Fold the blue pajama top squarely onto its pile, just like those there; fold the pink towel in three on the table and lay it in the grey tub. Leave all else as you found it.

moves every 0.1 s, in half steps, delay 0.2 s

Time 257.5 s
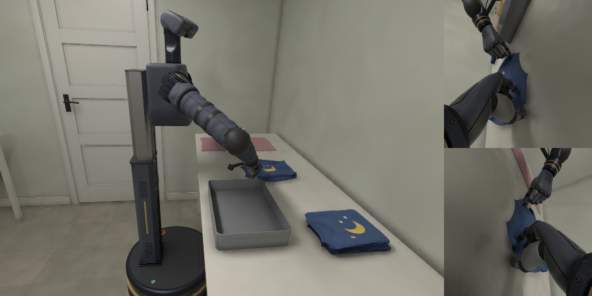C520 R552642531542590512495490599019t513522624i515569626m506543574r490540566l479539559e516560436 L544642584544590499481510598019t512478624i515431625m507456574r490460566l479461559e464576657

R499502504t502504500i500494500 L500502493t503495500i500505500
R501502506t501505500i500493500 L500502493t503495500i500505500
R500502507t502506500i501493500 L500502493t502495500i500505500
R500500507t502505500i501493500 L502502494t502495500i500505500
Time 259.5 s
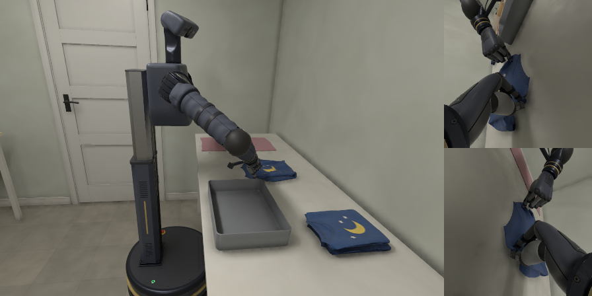C520 R552642534542590512495489599000t515533625i518550625m506543568r490540560l479540555e516562438 L544642580544590499481511598000t514463625i517448626m507456570r490460562l479461556e465578655

R487496498m500500497l500501498 L487494498m500500497r500499497l500500498
R475490497498500499500m500501498 L476490496502500501500m500500497l500500498
R465486498m500501498r500501499l500501499 L467486494t503471488i505527487m500500497r500499498l500499498
R458488497497500500500t501522493i502483493m500501499l500501499 L463486494504500501500t502479493i503519492m500500497r499499498
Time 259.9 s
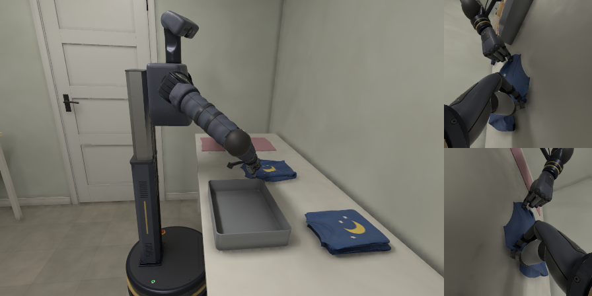C520 R550642534542590512495489599000t515533625i518550625m506544564r490541557l479541552e515562436 L543642580543590499481510598000t514463625i517448626m507456566r490460559l479460553e463578656

R457492495r499501499 L459490493503500502500t502480493i503518492m500499498l500499499
R455494495498500503500t502523492i503482492r499501499 L457494495r500499499l500499499
R452494496t502524492i503481492r499502499 L455496495500500503500i502519492r500498499
R450494494498498503500 L451496493502500504500
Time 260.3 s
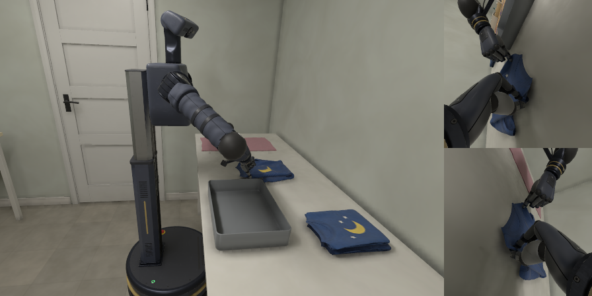C520 R541640533542590510495491599000t515534626i518550625m506545563r490542556l478542551e510564433 L535639579542591501481508598000t515462626i518447626m507455563r490459557l479459551e457577658

R446496494498498503500t502524492i504479491r500501500e485504487 L447496492502500504500
R444498493498500503500t502525491e482508487 L445496491502500504500
R442498492498500503500i504478490 L445498491501500506500
R442496492498500503500t503526490 L444496493
